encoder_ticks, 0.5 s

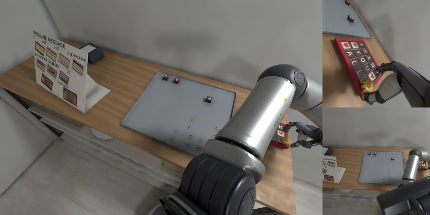R joints 148 74 -115 86 -72 77 61, -71 -621 869, 4 2 -100, 60 -80 1, 56, tips 12 5 105, 20 73 106, 5 73 105, -9 33 54. Torso joints 760. Base. Head -46 52. Camera 101 -58 1426, 43 -44 -78, -72 -70 0
3730,2891,738,3030,1234,2927,2743,56,12,5,105,20,73,106,5,73,105,-9,33,54,760,0,0,2048,1526,2635

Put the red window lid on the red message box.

3678,2638,797,3253,1157,2904,2758,55,12,6,105,20,73,106,5,74,105,-9,34,55,760,0,0,2048,1526,2635
